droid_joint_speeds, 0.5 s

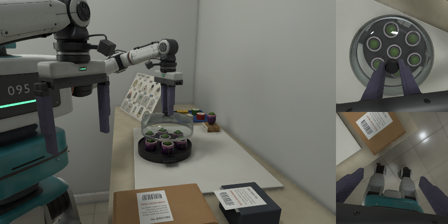R joints 109 5 -74 101 -67 102 -79, 302 41 257, 0 0 -100, 0 -100 0, 128. L joints 73 113 -55 118 105 -103 78, 243 512 195, 1 1 -100, -94 34 0, 29. Torso joints 373. Base. Camera 707 -259 455, -49 82 -28, 85 52 2

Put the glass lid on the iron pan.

[0.00, 0.00, 0.00, 0.00, 0.00, 0.00, 0.00, 0.00, -0.02, 0.10, -0.08, 0.06, 0.00, 0.11, -0.04, 0.86, 0.000, 0.000, 0.000, 0.000]
